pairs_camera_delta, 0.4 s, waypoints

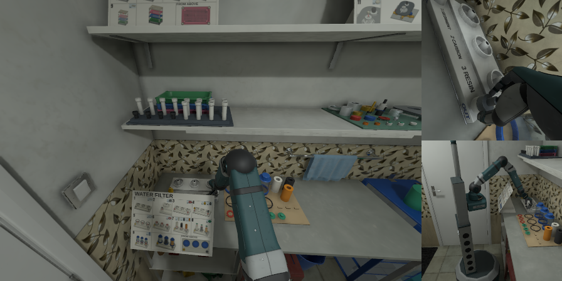R 28 348 951, 17 81 56, -40 -46 79, 24, tips 15 20 125, 15 74 125, 6 43 74. Base. Camera 847, 0 -86 -50

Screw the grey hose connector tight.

position x=+0 y=+0 z=+0 rotation rx=+0.0 ry=+0.0 rz=+0.1 grip=-21 thumb thumb_x=+0 thumb_y=+6 thumb_z=+0 index index_x=+0 index_y=-9 index_z=+0 middle middle_x=+0 middle_y=+0 middle_z=+0 | base forward=+0 left=+0 turn_left=+0.0
